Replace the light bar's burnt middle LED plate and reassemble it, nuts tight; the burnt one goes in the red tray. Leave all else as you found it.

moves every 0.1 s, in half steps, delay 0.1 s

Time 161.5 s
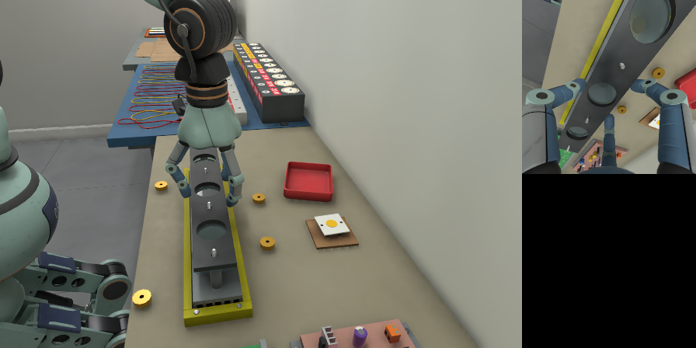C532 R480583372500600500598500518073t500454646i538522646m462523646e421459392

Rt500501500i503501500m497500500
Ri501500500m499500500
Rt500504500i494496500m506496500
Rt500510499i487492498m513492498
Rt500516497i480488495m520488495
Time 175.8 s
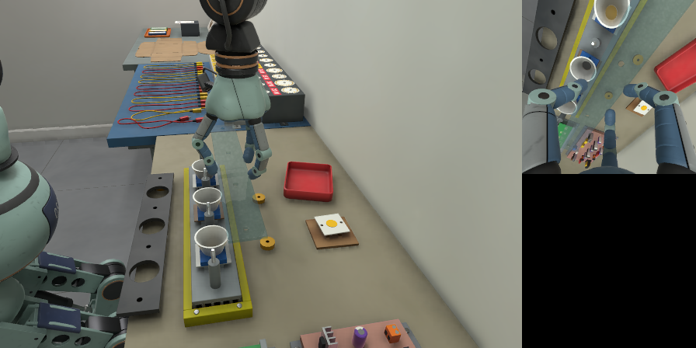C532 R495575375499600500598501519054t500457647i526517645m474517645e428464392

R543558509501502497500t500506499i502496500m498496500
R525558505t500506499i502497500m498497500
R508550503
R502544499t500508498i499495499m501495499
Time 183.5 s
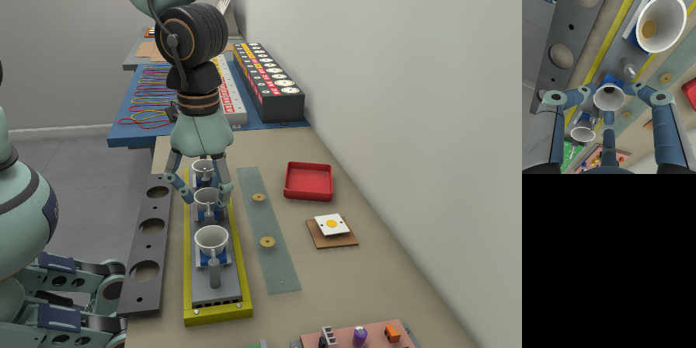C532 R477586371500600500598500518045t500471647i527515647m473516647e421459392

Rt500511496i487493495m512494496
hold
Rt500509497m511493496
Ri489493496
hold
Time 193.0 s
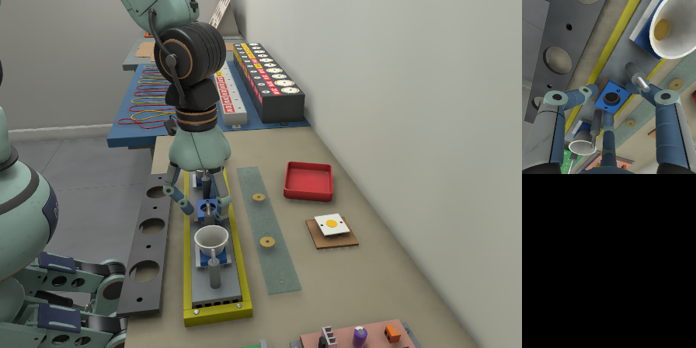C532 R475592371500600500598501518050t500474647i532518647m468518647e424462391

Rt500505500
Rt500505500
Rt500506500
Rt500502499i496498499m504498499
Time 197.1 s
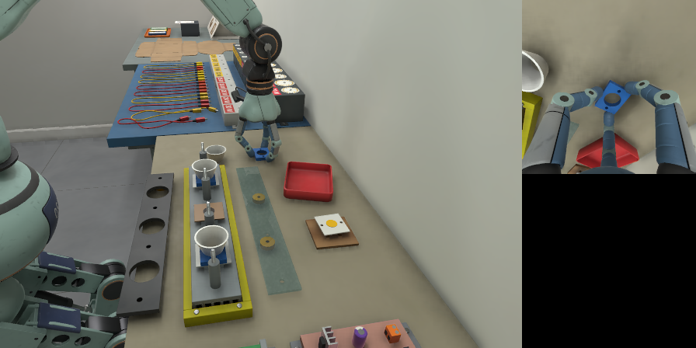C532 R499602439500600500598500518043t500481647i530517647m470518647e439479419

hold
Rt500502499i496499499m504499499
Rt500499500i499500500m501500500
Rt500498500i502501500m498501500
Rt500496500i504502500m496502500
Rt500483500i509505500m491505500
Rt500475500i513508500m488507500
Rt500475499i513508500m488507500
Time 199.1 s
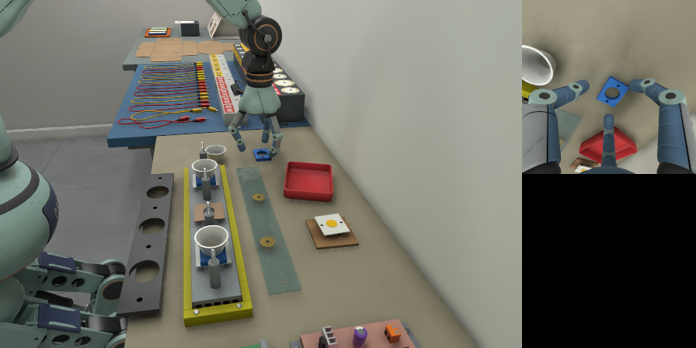C532 R499594439500600499598500518067t500459646i536521647m463521647e435474418

R490416471t500501500i497498499m503499499
R483418448t500498500i500501500m500500501
R476430427t500496501i503502501m497502501
R471456414
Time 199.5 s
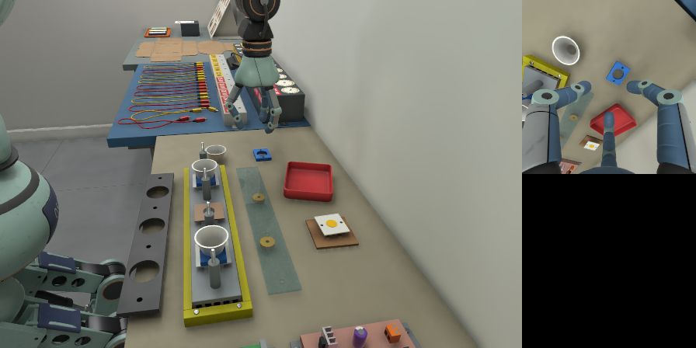C532 R497578433500600500598500518060t500461646i533519646m467519646e427467413

R470478405t500498500i502501500m498501500
R470492403
R469498404
R470500405
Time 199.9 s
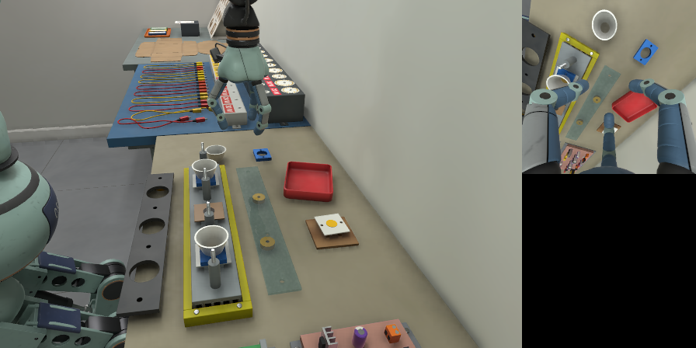C532 R490572412500600500598500518067t500458647i536521647m464521647e419459405

R469502404
R468502402
R470500407
R472500411
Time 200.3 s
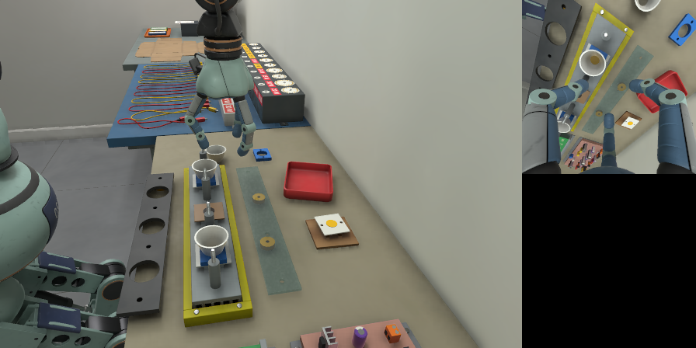C532 R482572389500600500598500518067t500458646i536521646m464521647e414456398

R475502421
R480508438
R487522462
R493540481
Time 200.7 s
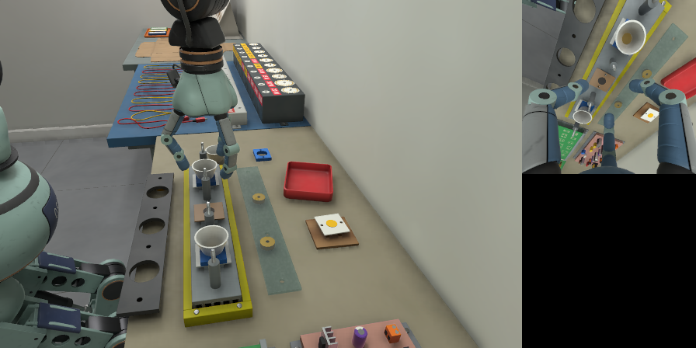C532 R478573374500600500598500518067t500458646i536521646m464521647e414456394

R497550490
R501548497
R500542500
R498532501
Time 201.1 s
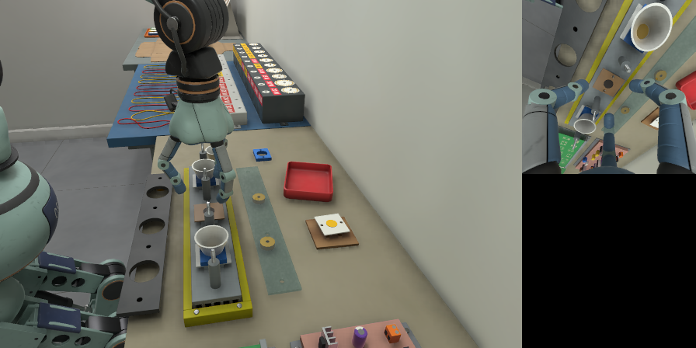C532 R477584372500600500598500518067t500458646i536521646m464521647e420459392

R500524500
R501514502
R501506502
R500504500
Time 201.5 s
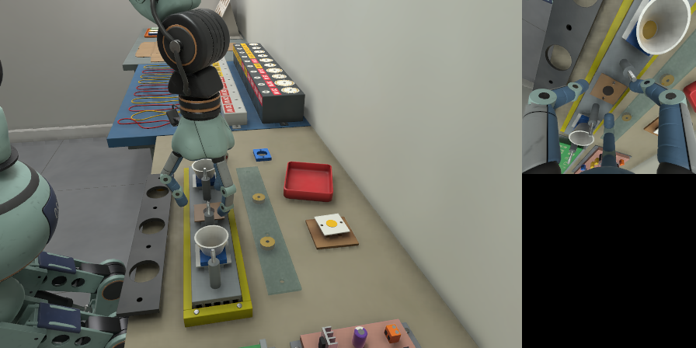C532 R477588372500600500598500518067t500458646i536521646m464521647e422460392

hold
hold
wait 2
R500508496
R499520494
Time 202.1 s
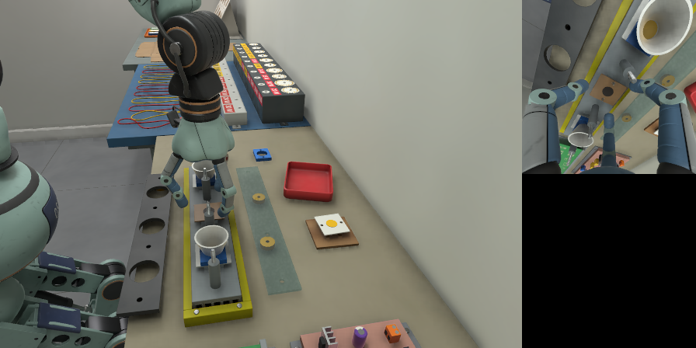C532 R477588372500600500598500518067t500458646i536521646m464521647e423461392

R500524496
R502522499
R500516500
R500510500
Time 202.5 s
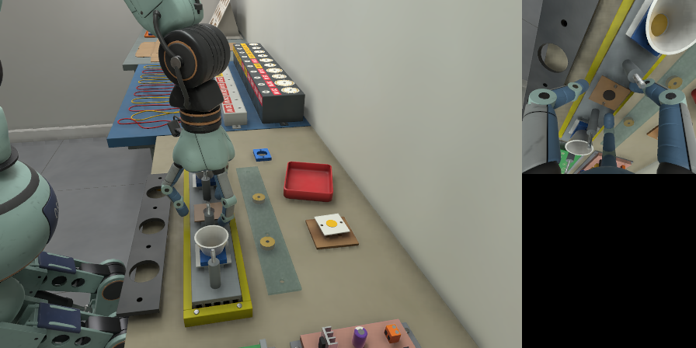C532 R477593371500600500598500518067t500458646i536521646m464521647e426463390

hold
R500502500
Rt500505500i496498500m505497500
hold
Rt500505500
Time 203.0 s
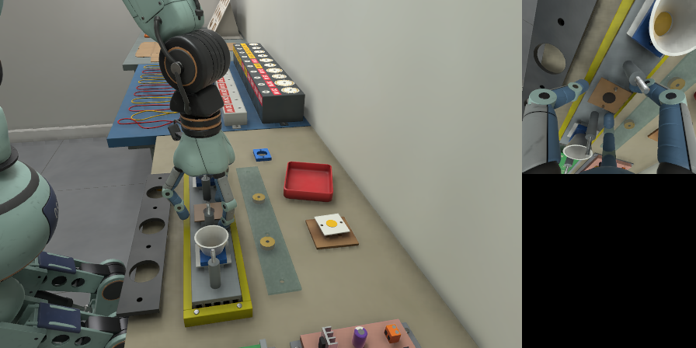C532 R477594371500600500598500518064t500460647i535520646m466520647e426463390

Rt500505500i496498500m505497500
Rt500505500i496498500m505497500
Rt500505500i496498500
Rt500505500i496498500m505497500
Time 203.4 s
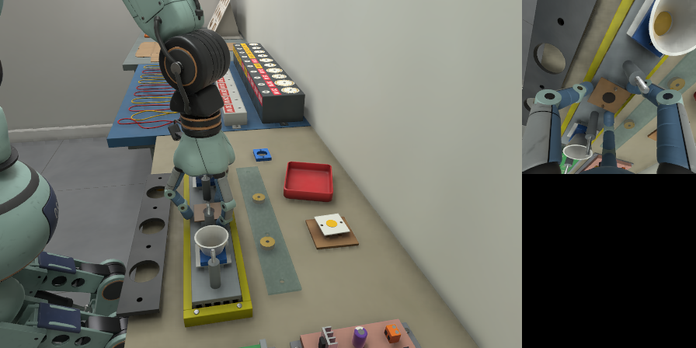C532 R477594371500600500598500518054t500466647i532519646m470517647e426463390

Rt500502499i498499499m503498499
Rt500503499i496497499m505497498
hold
Ri496498499m504498499
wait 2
R500494500
R500482500
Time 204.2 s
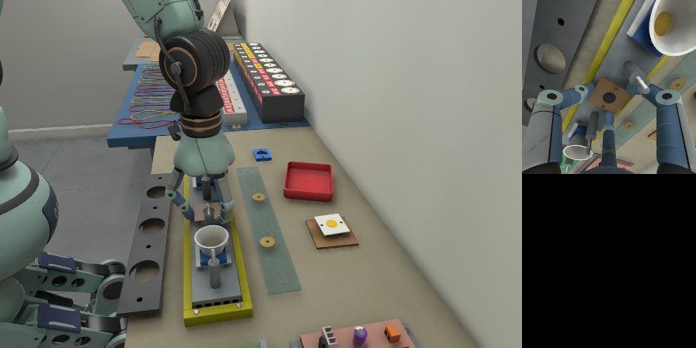C532 R477594371500600500598500518051t500468646i531518646m471516646e426463390

R500466500
R500452500
R500438500
R500430500
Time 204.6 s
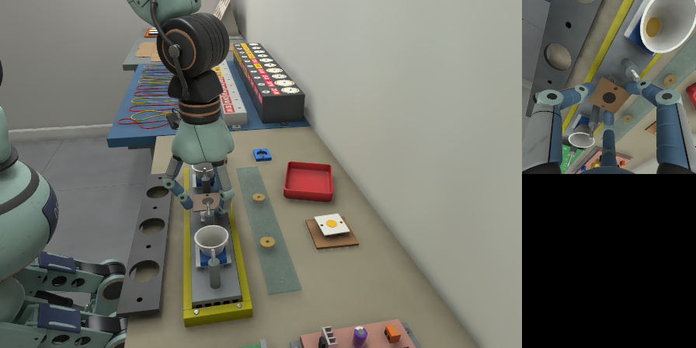C532 R477585371500600500598500518051t500468646i531518646m471516646e419459392

R501438502
R505452506500502500500
R518470513500504500500
R532484522500506500500
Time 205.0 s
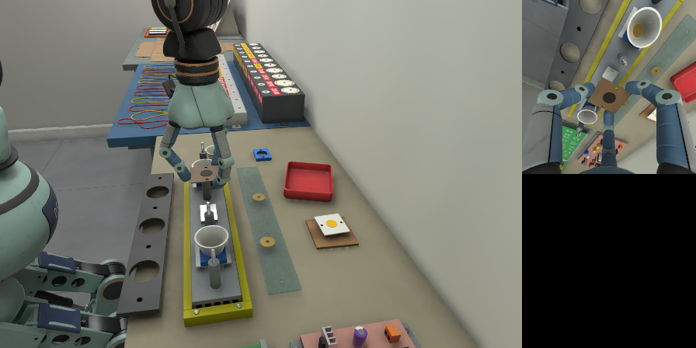C532 R477574371500600500598500518051t500468646i531518646m471516646e414456393

R546494533500508500500
R559500544500510500500
R566508549500512500500
R573514555502512499500
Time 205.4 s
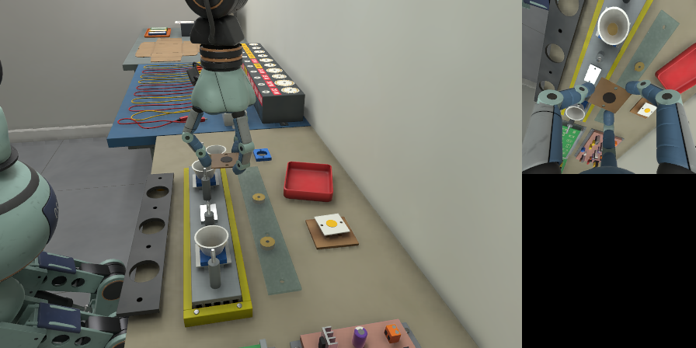C532 R489572380500600499599500511051t500468646i531518646m471516646e421460396

R573524555502512499500
R573534555502512499500
R573544555502514499500
R572548553501514497500m504499499
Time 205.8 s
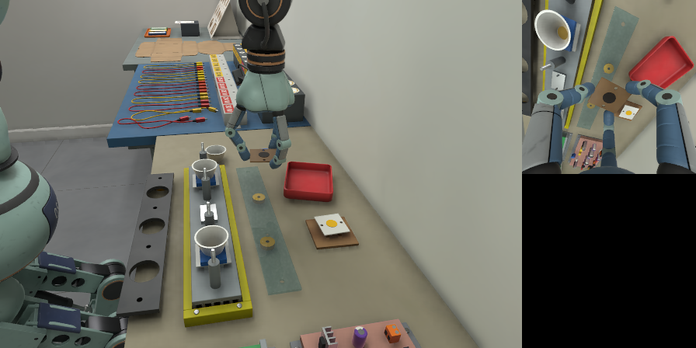C532 R505578392499600500600501501051t500468646i531518646m471516646e434470398

R568544550499512498500
R568540550500512500500
R562534547502510499500
R550526537501508497500
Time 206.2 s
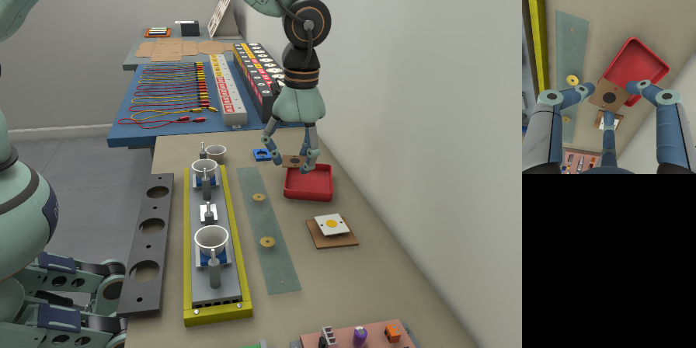C532 R520588403499600499600501491051t500468646i531518646m472516646e446483402

R535518525501506497500
R522512516501504497500
hold
hold
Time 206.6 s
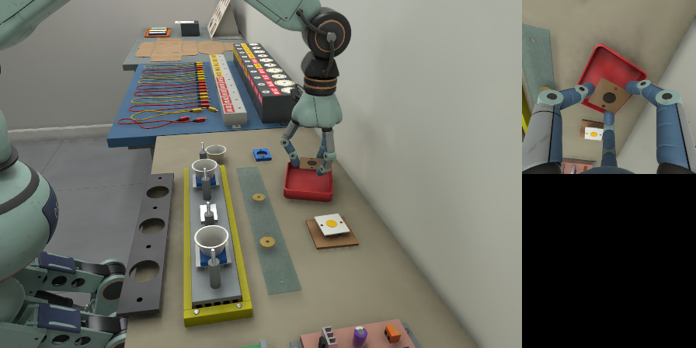C532 R527591408500600500599500487051t500468646i531518646m472516646e450488404

hold
R500500500
hold
hold
R500510496501502502500
